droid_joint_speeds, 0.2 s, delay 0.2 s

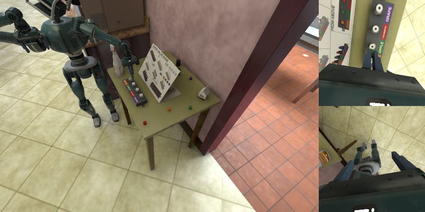R joints 133 43 -85 118 -45 103 -98, 279 -139 360, -1 0 -100, 0 -100 0, 110. L joints 124 -15 123 100 74 58 112, 477 426 162, 25 4 -97, 14 -99 -1, 6. Torso joints 494. Base. Camera 1412 316 907, -59 21 -78, 33 94 1

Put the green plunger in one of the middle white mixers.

[0.00, 0.00, 0.00, -0.01, 0.00, 0.00, 0.00, 0.00, 0.00, 0.00, 0.00, -0.01, 0.00, 0.00, 0.00, 0.94, 0.000, 0.000, 0.000, 0.00]
